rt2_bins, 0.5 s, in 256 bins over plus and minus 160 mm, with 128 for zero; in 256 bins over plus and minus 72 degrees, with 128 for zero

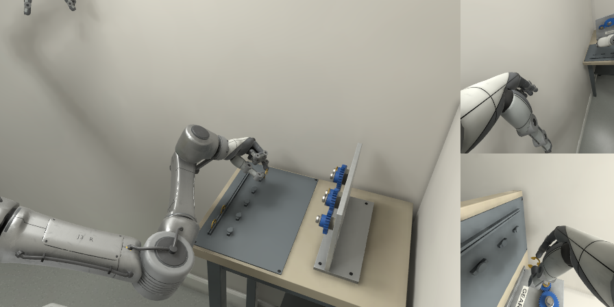R 785 -174 87, 52 -65 -55, 78 62 0, 10, tips 17 32 123, 19 69 124, 7 48 68, -11 47 60. L 396 405 450, 0 0 -100, -100 0 0, 104, tips 9 10 133, 25 -112 135, 6 -113 135, -11 -113 131. Base. Camera 280 -862 758, 40 71 -58, 87 -49 0

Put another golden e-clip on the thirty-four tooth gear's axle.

0 146 102 145 127 127 128 255 128 128 128 128 128 128 128 128 128 128 128 128 128 128 128 128 128 128 0 128 128 128 128 128 128 128 128 128 128 128 128 128 128 128
